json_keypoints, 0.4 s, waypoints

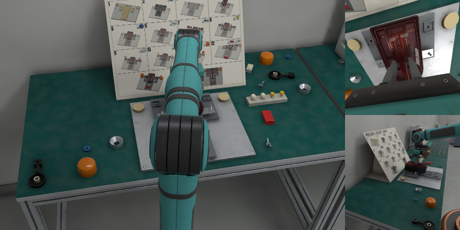R 594 -163 113, 0 0 -100, -4 -100 0, 31. Base. Camera -460 141 1035, 71 -17 -68, -23 -97 1
{"arm": {"points": [593.6, -163.5, 232.9, 594.5, -138.1, 113.0, 592.6, -188.7, 112.9]}, "base": [0.0, 0.0, 0.000]}

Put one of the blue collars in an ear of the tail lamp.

{"arm": {"points": [593.9, -162.7, 242.3, 594.3, -134.6, 122.3, 592.8, -190.2, 122.2]}}
